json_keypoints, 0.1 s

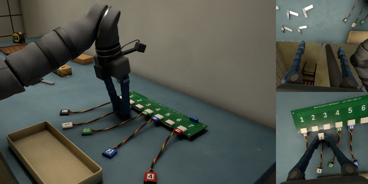R 638 -287 22, 19 -5 -98, -27 -96 0, 19. L 490 46 253, 0 0 -100, -38 -92 0, 124. Camera 121 -682 359, 77 50 -40, 55 -84 0
{"right": {"points": [615.2, -280.1, 139.9, 643.6, -267.7, 22.3, 633.0, -305.6, 22.3]}, "left": {"points": [489.5, 46.4, 373.4, 462.1, -20.3, 253.4, 517.2, 112.8, 253.3]}}

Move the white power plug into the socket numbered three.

{"right": {"points": [611.0, -299.7, 140.0, 636.6, -296.6, 22.4, 631.2, -316.0, 22.4]}, "left": {"points": [489.5, 46.3, 373.3, 462.0, -20.3, 253.3, 517.1, 112.7, 253.3]}}
